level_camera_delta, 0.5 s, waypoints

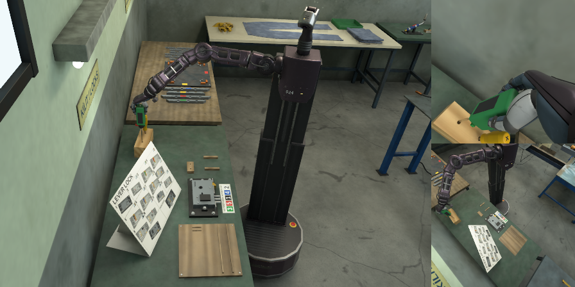R -317 1018 1674, -1 100 9, -100 -1 1, 36, tips 13 14 105, 18 62 106, 4 63 106, -11 63 101, -23 58 92. Base. Camera 1270, 4 58 81, 100 -7 0

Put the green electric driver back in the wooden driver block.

R501511498501500501485t500533489i499482495m500489496r500495499l500500500 B500500500
